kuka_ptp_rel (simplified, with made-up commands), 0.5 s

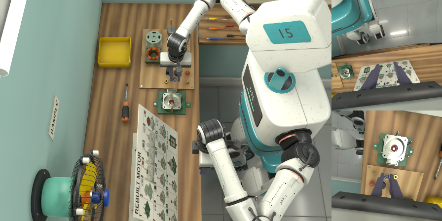R joints 62 74 -75 124 -103 84 -31, 355 -319 50, 0 0 -100, 99 -16 0, 21. L joints 109 47 -79 121 -66 104 -111, 339 176 283, 0 0 -100, 16 99 0, 51. Torso joints 371. Base. Camera 526 628 1578, -6 -46 -89, -99 14 -1

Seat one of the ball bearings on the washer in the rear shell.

R: PTP_REL {A1 5.82, A2 -15.61, A3 -0.15, A4 -2.18, A5 1.21, A6 7.92, A7 12.12}
R: GRIP(10.4)
L: PTP_REL {A1 0.29, A2 -0.17, A3 0.15, A4 -0.20, A5 0.32, A6 0.23, A7 0.09}
SET_torso({t1 -2.3})
